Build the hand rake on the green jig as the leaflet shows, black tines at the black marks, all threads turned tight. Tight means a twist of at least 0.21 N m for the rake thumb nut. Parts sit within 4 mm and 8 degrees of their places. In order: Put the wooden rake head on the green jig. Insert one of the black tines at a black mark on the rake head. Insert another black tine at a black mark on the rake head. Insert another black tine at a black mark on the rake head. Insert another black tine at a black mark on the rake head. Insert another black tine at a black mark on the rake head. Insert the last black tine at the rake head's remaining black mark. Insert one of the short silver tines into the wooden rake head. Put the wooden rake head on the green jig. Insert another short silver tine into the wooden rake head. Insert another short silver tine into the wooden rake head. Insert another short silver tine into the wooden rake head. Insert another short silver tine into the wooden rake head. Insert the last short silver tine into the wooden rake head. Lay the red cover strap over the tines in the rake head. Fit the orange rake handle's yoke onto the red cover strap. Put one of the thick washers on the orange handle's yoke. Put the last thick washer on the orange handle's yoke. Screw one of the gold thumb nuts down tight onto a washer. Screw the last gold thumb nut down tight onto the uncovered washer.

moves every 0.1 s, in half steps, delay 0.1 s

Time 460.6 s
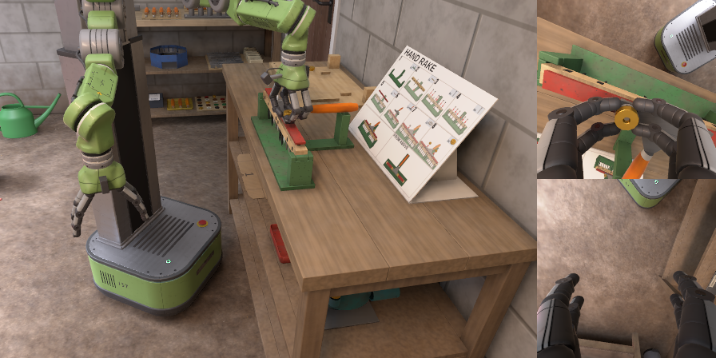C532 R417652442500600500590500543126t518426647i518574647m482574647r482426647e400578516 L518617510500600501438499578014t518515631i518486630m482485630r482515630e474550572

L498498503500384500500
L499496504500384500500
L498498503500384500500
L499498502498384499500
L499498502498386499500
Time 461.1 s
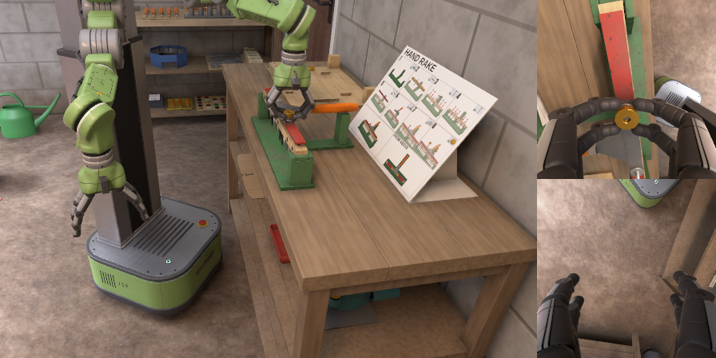C532 R417652442500600500590500543126t518426647i518574647m482574647r482426647e400578516 L518617510499600500401499486014t518515631i518486630m482485630r482515630e474546572

L498498503500384500500
L498498503500388500500t500498500i500503500m500503500r500497500
L498498503500408500500t500495500i500505500m500505500r500495500
L498498503500432500500i500505500
L499498504500462500500t500496500i500505500m500505500r500495500
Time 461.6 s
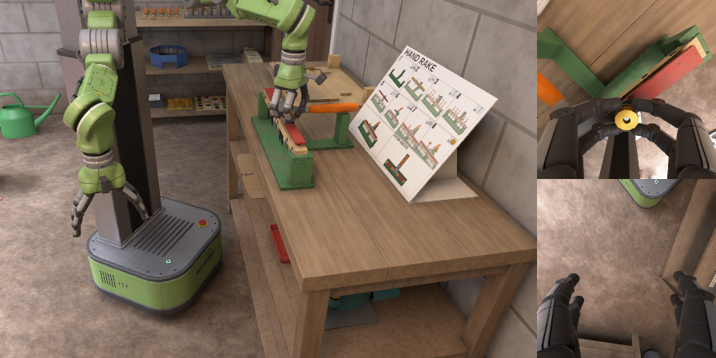C532 R417652442500600500590500543126t518426647i518574647m482574647r482426647e400578516 L518616510500600500456500410010t518513631i518488631m482487631r482513631e474546573

Lt500499500i500505500m500505500r500495500
Lt500502500i500505500m500500499r500495500
Li500506499m500499499r500494499
L499500502500504500500t500497498i500505496m500505497r500495496
L499500502500524500500t500493496i500509493m500510495r500490493
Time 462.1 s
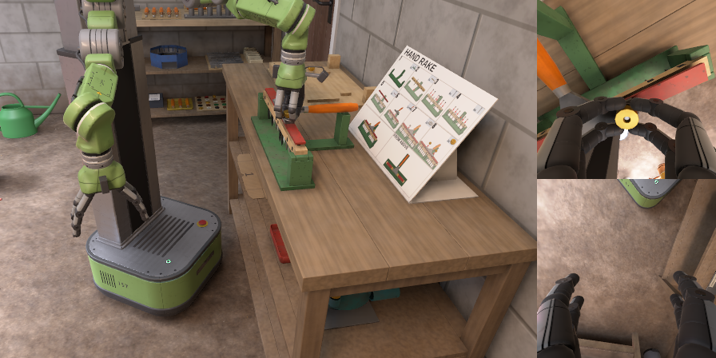C532 R417652442500600500590500543126t518426647i518574647m482574647r482426647e400578516 L518616510500600500471500404005t518512631i518491632m482490630r482510632e474546573

L499500502500548500500t500491495i500513491m500514493r500487491
L499498502500578500500
L499496502498600499500t500494497r500489494
L499496502498612499500t500494497
L499496502500616500500m500510495r500489494
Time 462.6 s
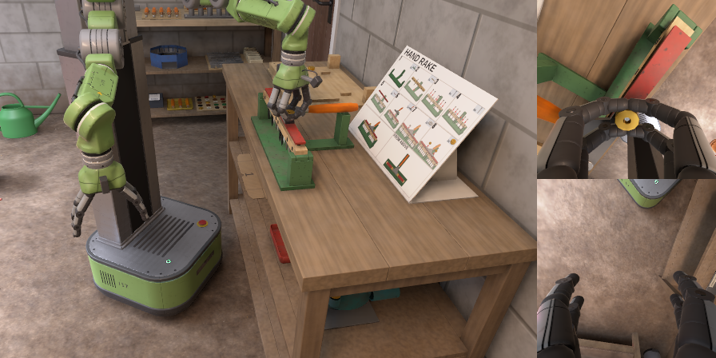C532 R417652442500600500590500543126t518426647i518574647m482574647r482426647e400578516 L519617510500600500422500438000t518507629i518495629m482495629r482506629e474549573

L498496503500616500500i500510495
L498496503500616500500
L498498503500616500500
L498498503500616500500
L498498503500614500500
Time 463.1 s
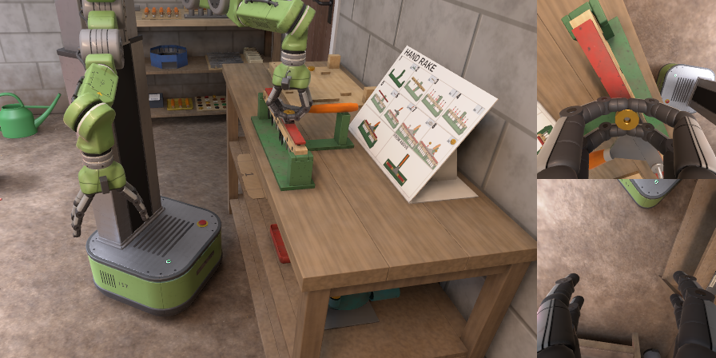C532 R417652442500600500590500543126t518426647i518574647m482574647r482426647e400578516 L519617510500600500407500536000t518506629i518496629m482495629r482506630e473553573

L498498503500614500500
L498498503500616500500
L499498504500616500500
L499498504500614500500
L499498504500614500500
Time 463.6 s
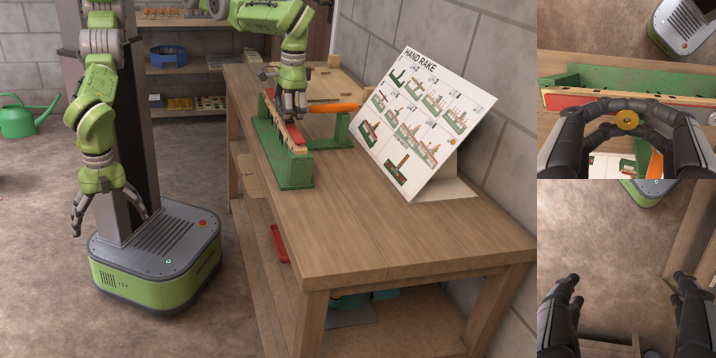C532 R417652442500600500590500543126t518426647i518574647m482574647r482426647e400578516 L518617509500600500483500598000t518506629i518496629m482495629r482506630e473557573

L499498504500616500500
L499498504500616500500
L499498504500614500500
L499498504500614500500
L499498504500616500500
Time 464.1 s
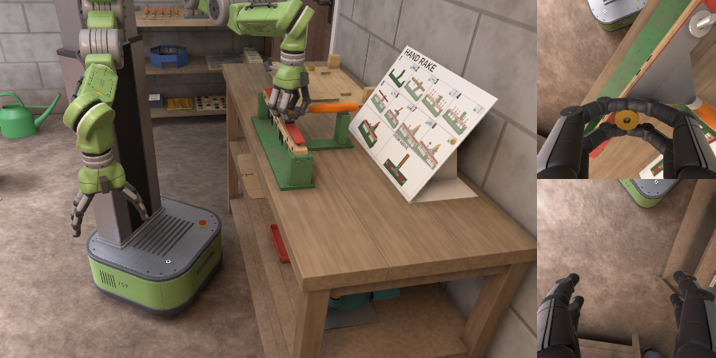C532 R417652442500600500590500543126t518426647i518574647m482574647r482426647e400578516 L518617510500600500575500566000t518506629i518496629m482495629r482506630e474561573

L499498504500616500500
L500498503500616500500
L500498503500614500500
L500498503500614500500
L500498503500616500500
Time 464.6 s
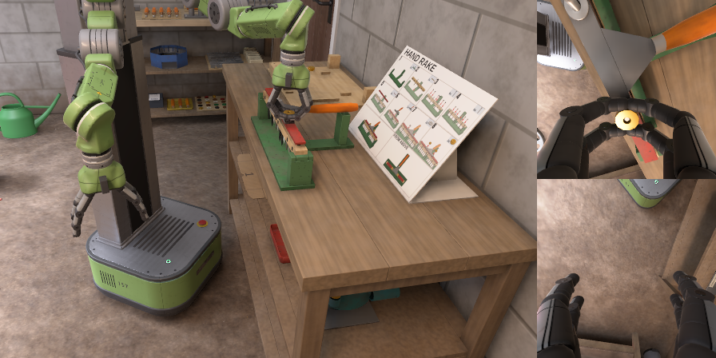C532 R417652442500600500590500543126t518426647i518574647m482574647r482426647e400578516 L518617510500600500595500469000t518506629i518496629m482495629r482506630e474564572

L500498503500616500500
L500498503500612500500t500494497i500510494m500511494
L500498503500592500500t500497498i500506496m500506496r500493496
L500498503500564500500t500503500i500497499m500497499r500502499
L500498503500514500500t500508501i500491501m500491501r500508501
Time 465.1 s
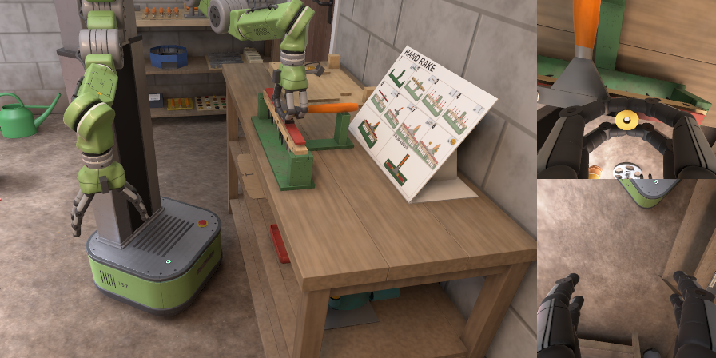C532 R417652442500600500590500543126t518426647i518574647m482574647r482426647e400578516 L518617510500600500533500405000t519506629i518495629m482495629r482506630e474566572

L500498503500466500500t500508501i500490501m500490501r500509501
L500496503498422499500t500507502i500490502m500491502r500509502
L498498503498396499500t500503501m500494502r500506501
L498498503499386502500t500500501i500498500m500499500r500502500
L498498503499386502500t500499500i500501500m500501500r500499500
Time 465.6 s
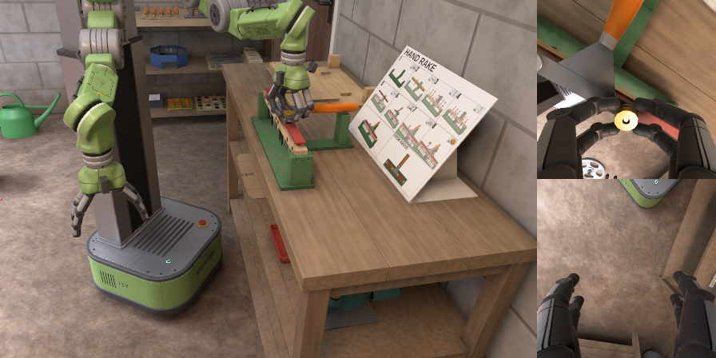C532 R417652442500600500590500543126t518426647i518574647m482574647r482426647e400578516 L519617510501600500575500434016t519516631i518484631m482484631r482516631e474565572

L498498503500386500500
L496500502500384500500
L499498502500384500500i500501500
L500498503500384500500
L499496502500384500500
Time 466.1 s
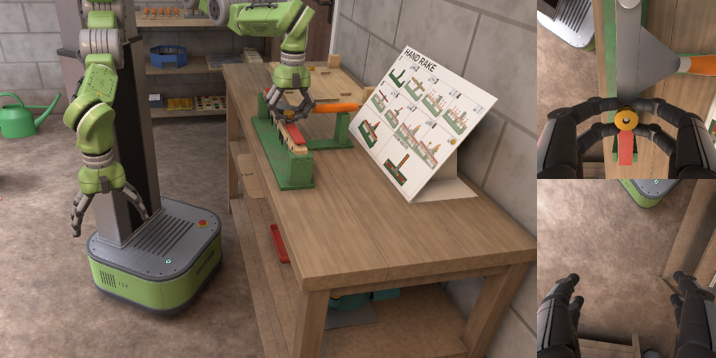C532 R417652442500600500590500543126t518426647i518574647m482574647r482426647e400578516 L519617510500600500595500531014t519515631i518485630m482485631r482515631e474561573

L498498503500384500500
L498498503500386500500
L498500503500384500500
L499498504500384500500
L498498503500384500500
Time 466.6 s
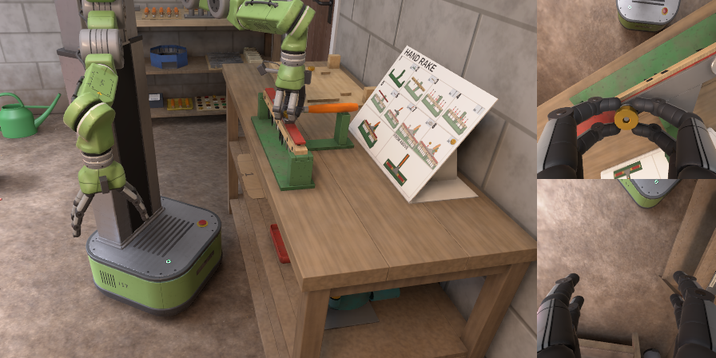C532 R417652442500600500590500543126t518426647i518574647m482574647r482426647e400578516 L518617510500600501522499598014t519515631i518485630m482485631r482515631e474556573

L499498502500386500500
L499498502500386500500
L500496503498384499500
L499498504498384499500
L498498503500384500500
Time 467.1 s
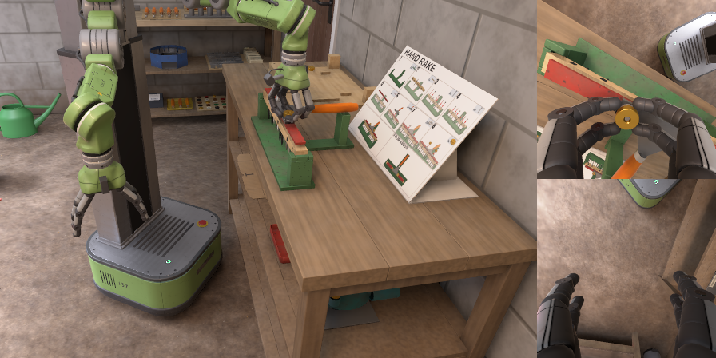C532 R417652442500600500590500543126t518426647i518574647m482574647r482426647e400578516 L519617510500600500427500569014t519515631i518485630m482485631r482515631e474549572

L498498503500384500500
L498498503500384500500
L498498503500386500500
L500498503500386500500
L500498503500384500500
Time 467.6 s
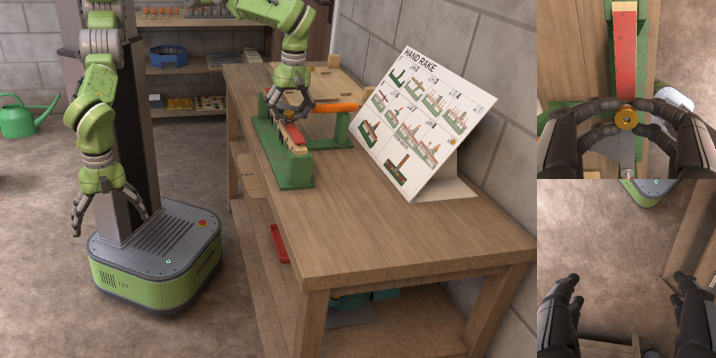C532 R417652442500600500590500543126t518426647i518574647m482574647r482426647e400578516 L518617510499600500404499473014t519515631i518485630m482485631r482515631e474546572

L498498503500384500500
L498498503500388500500t500497500i500503500m500503500r500497500
L498498503500408500500t500495500i500505500m500505500r500495500
L498498503501432498500m500505500r500495500
L498498503501462498500t500496500i500505500m500505500r500495500
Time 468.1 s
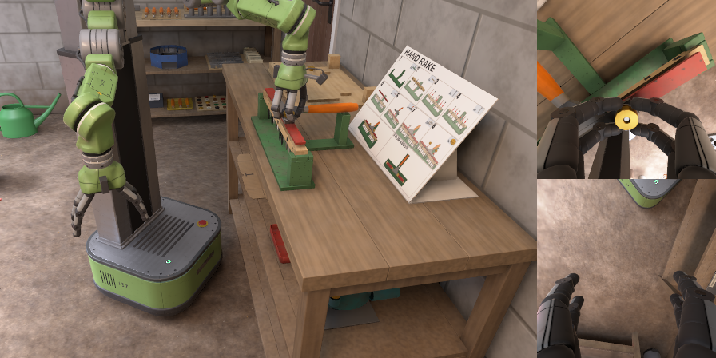C532 R417652442500600500590500543126t518426647i518574647m482574647r482426647e400578516 L518617510499600500464499407007t519511631i518488631m482488631r482512631e474546573

Lt500499500i500501500m500505500r500500499
Lt500499498i500503498m500503498r500497498
Lt500497496i500507495m500507495r500492495
L499500502498504499500t500493495i500512493m500510493r500487493
L499498502498522499500r500487493
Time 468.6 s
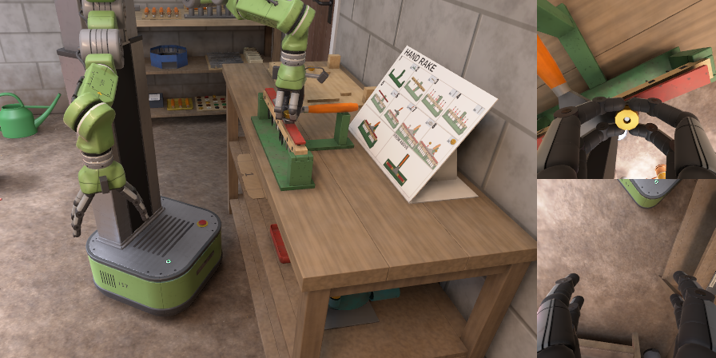C532 R417652442500600500590500543126t518426647i518574647m482574647r482426647e400578516 L518617510500600500474500403003t519509630i518491630m482492630r482509630e474546573

L499496502500548500500t500494497i500510495m500510495
L500496503500578500500t500494497i500509495m500510495r500490495
L499496502499602502500i500510495
L500496503500612500500t500494497m500510494r500489494
L499496502500616500500m500510494
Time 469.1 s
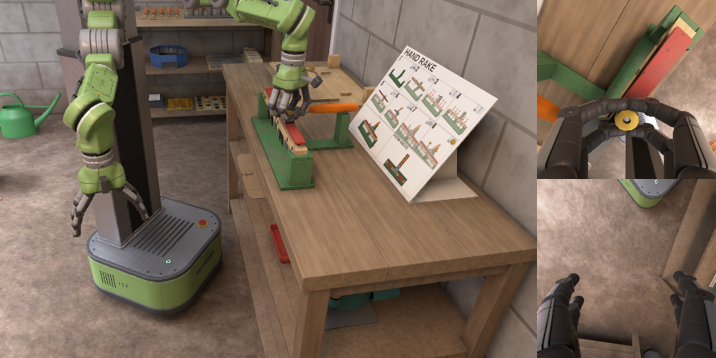C532 R417652442500600500590500543126t518426647i518574647m482574647r482426647e400578516 L518617510499600500423500436000t519506629i518494629m482494629r482506629e474549573

L498496503500616500500
L498496503500616500500
L498496503500616500500
L498496503499616502500
L498498503499616502500
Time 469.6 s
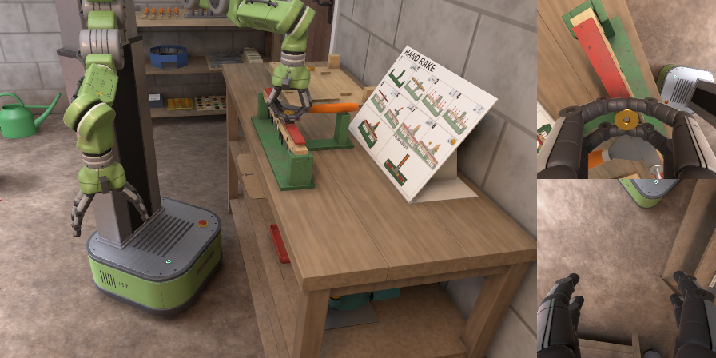C532 R417652442500600500590500543126t518426647i518574647m482574647r482426647e400578516 L518617510500600501406500534000t519506629i518495629m482494629r482506629e473553573

L499496504500616500500
L498496503500614500500
L498496503500616500500
L499496504500616500500
L499498504500616500500
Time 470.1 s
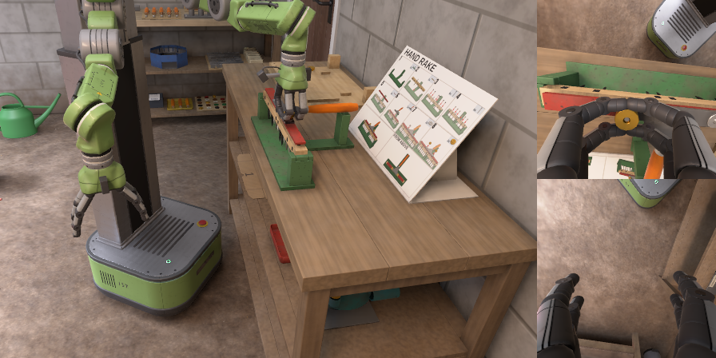C532 R417652442500600500590500543126t518426647i518574647m482574647r482426647e400578516 L518617510500600501481499598000t519506629i518495629m482494629r482506629e474557573

L499496504500616500500t499494496i500510494m500511493r500488493
L499496504500616500500
L499498504500616500500
L499496502499616502500
L499496502499616502500
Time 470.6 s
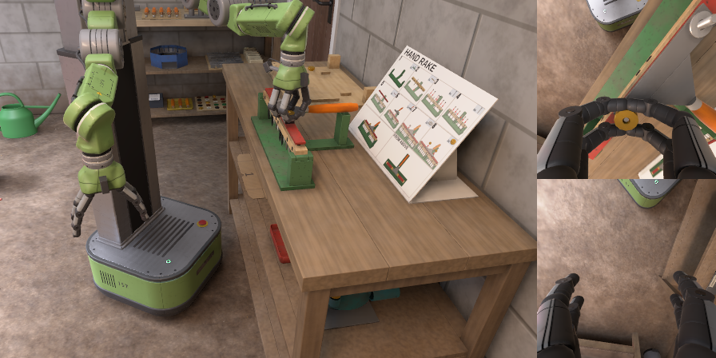C532 R417652442500600500590500543126t518426647i518574647m482574647r482426647e400578516 L518617510500600501575499566000t518505629i518495629m482494629r482506630e473561573

L499498502500616500500
L499498504498616499500
L498496503500616500500
L498498503500616500500
L498498503500616500500
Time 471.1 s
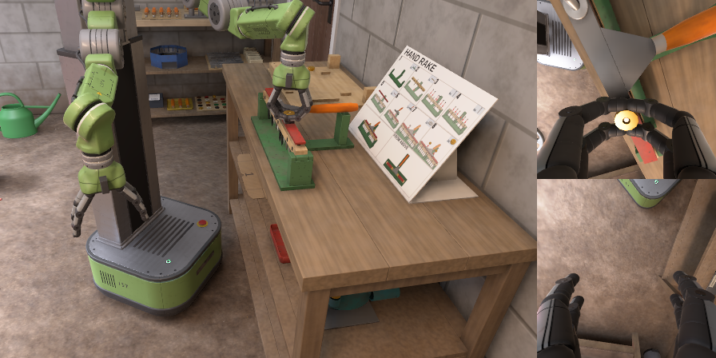C532 R417652442500600500590500543126t518426647i518574647m482574647r482426647e400578516 L518617510500600500595500469000t518505629i518495629m482494629r482506630e474564573

L499496504500616500500
L499496504500612500500i500510494
L498498503500592500500t500497498i500506497m500507496r500493496
L498498503498564499500t500504500i500497500m500498499r500502499
L498496503498514499500t500508502i500491502m500492501r500508501
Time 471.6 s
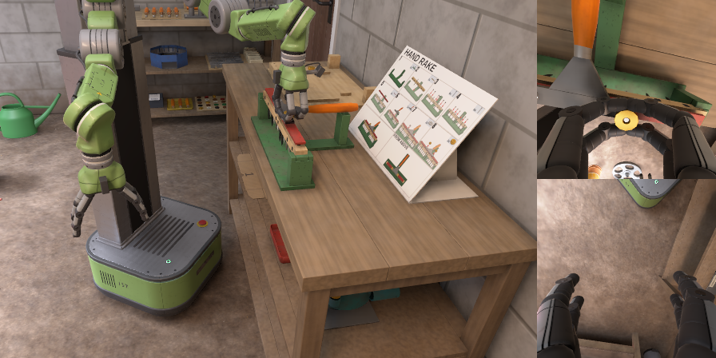C532 R417652442500600500590500543126t518426647i518574647m482574647r482426647e400578516 L518617510500600500533500406000t518506629i518495629m482494630r482506630e474566572

L500498503500466500500t500509501i500490501m500491501r500509501
L500498503500424500500t500507501i500490502m500491501r500509501
L498500503500398500500i500493501r500506501
L498498503500386500500t501500500i500498500m500499500r500502500
L498498503500384500500t500499500i500501500r500499500
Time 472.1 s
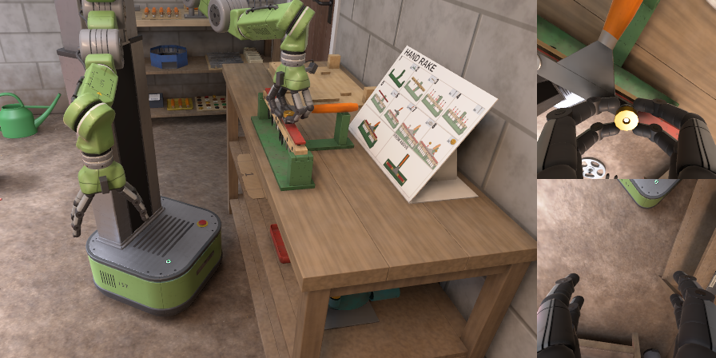C532 R417652442500600500590500543126t518426647i518574647m482574647r482426647e400578516 L518617510500600500575500434017t518516631i518483631m482484630r482516631e474565572

L498498503500384500500
L498500503500384500500i500502500
L499498502500384500500r500499500
L499498504500384500500
L499496502500384500500
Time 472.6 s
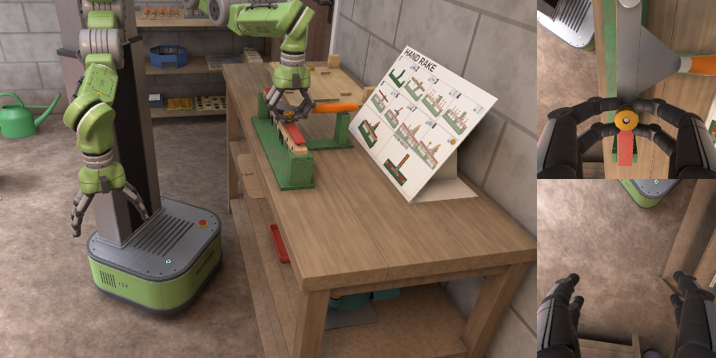C532 R417652442500600500590500543126t518426647i518574647m482574647r482426647e400578516 L518617510500600500595500531014t518515631i518485631m482485630r482515631e474561573

L499498504500386500500
L498498503500386500500
L498498503500384500500
L499498502500384500500
L499498502498384499500
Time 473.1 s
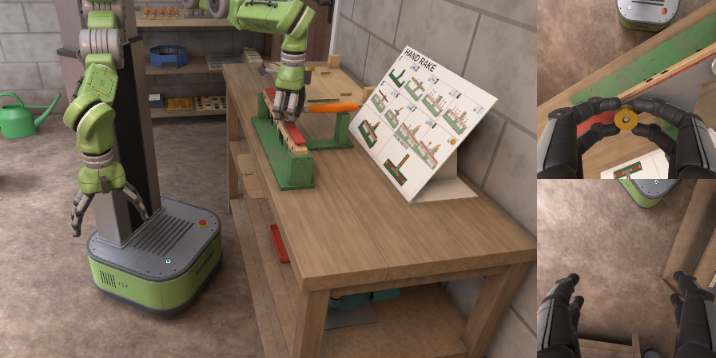C532 R417652442500600500590500543126t518426647i518574647m482574647r482426647e400578516 L518617510500600501522499598014t518515631i518485631m482485630r482515631e474556573

L499498504498384499500
L499498504500384500500
L499498504500384500500
L499498502500384500500
L499498502500386500500
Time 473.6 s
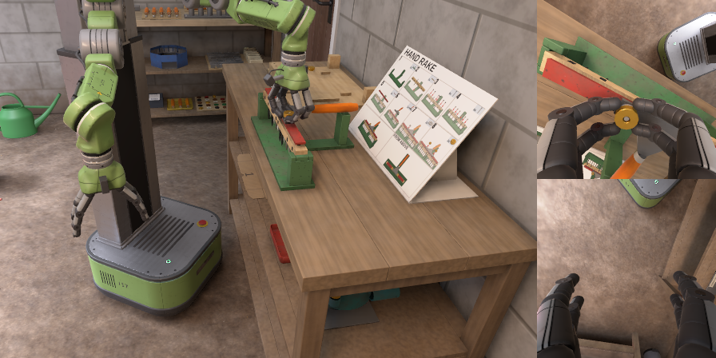C532 R417652442500600500590500543126t518426647i518574647m482574647r482426647e400578516 L519617510500600501427499568014t518515631i518485631m482485630r482515631e474550573

L499496502500386500500
L498498503498384499500
L498498503498384499500
L498498503500384500500
L499498504500384500500
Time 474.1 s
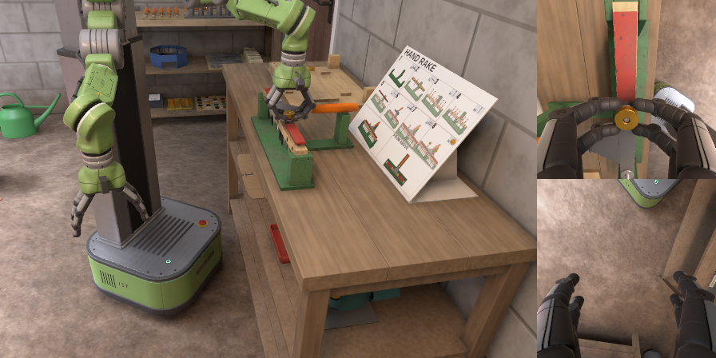C532 R417652442500600500590500543126t518426647i518574647m482574647r482426647e400578516 L518617510500600500404500473014t518515631i518485631m482485630r482515631e474546573

L499500504500384500500
L498498503500388500500t500498500i500503500m500502500r500497500
L498498503500408500500t500495500i500505500m500505500r500495500
L498498503500432500500i500505500r500495500
L498500503500464500500t500496500i500505500m500505500r500495500
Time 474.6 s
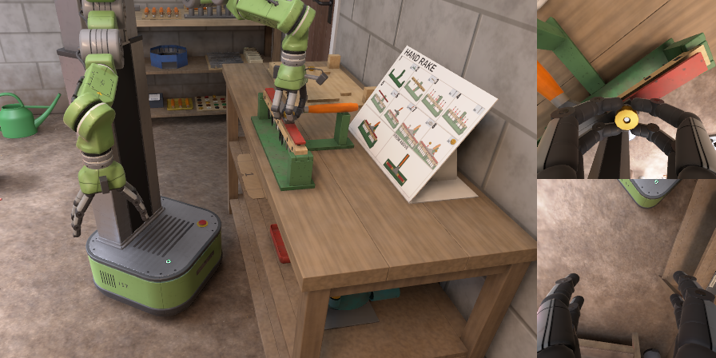C532 R417652442500600500590500543126t518426647i518574647m482574647r482426647e400578516 L518617510500600500464500407008t518512631i518488631m482488630r482512631e474546573

Lt500501500i500502500m500505500r500495500
L500498503500498500500i500500499m500500501r500495500
Lt500500499i500501499m500500499r500497499e497550500
L499500504t500496498i500506497m500505497r500495496
Lt500493496i500511494m500510494r500490493
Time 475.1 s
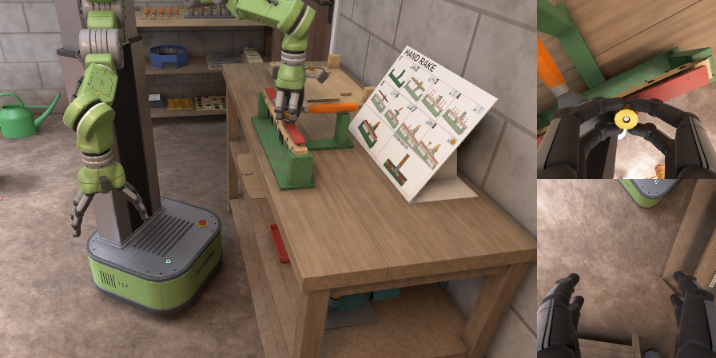C532 R417652442500600500590500543126t518426647i518574647m482574647r482426647e400578516 L518617510500600500475500403006t518511630i518489631m482490631r482509632e474546573

Lt500493496i500512493m500511494r500489493
L499498502500504500500
L499496502500522500500t500495498i500508497r500491496
L499496502498548499500m500509495r500491495
L500496503498578499500t500495497i500508496
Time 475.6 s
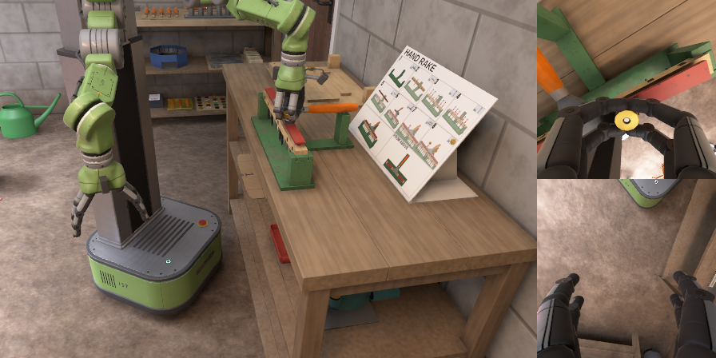C532 R417652442500600500590500543126t518426647i518574647m482574647r482426647e400578516 L518617510499600500464500407000t518507629i518494629m482493629r482506629e474547572

L499496504500602500500t500494497i500510495m500510495r500490495
L499498504500612500500t500493496i500511494m500511494r500489494
L499498502500616500500
L498498503500616500500r500488493
L498498503500616500500
